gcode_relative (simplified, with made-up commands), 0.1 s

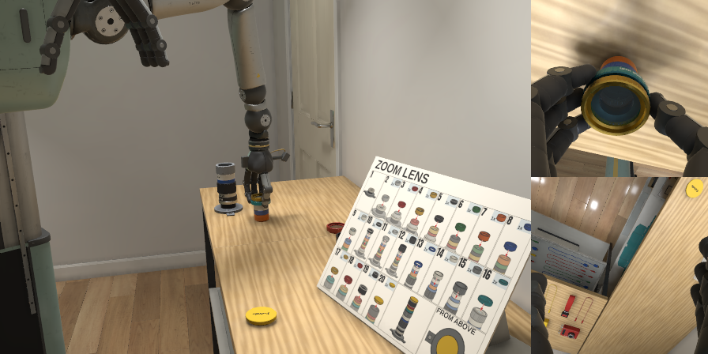R 515 45 1348, 0 0 -100, 0 100 0, 126, tips 0 -75 145, 23 74 147, 0 74 147, -23 74 147. L 30 683 915, -2 -1 -100, 96 -29 -2, 49, tips 0 31 144, 23 -28 146, 0 -36 147, -23 -26 146. Base. Camera 1231 -270 1363, -75 61 -24, 64 77 -5

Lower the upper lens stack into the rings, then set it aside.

T2 G91 G1 X0.0 Y0.0 Z0.0 A0.0 B0.0 C0.0 S34.4
